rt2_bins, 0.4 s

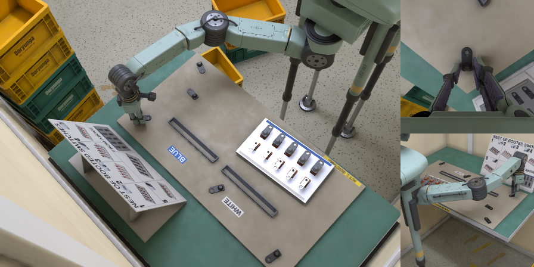R 771 -367 34, 0 0 -100, 71 70 0, 29. Base. Camera 1084 375 1376, -27 -35 -90, -68 73 -8

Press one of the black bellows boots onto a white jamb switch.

0 128 129 123 128 128 129 193 128 128 128
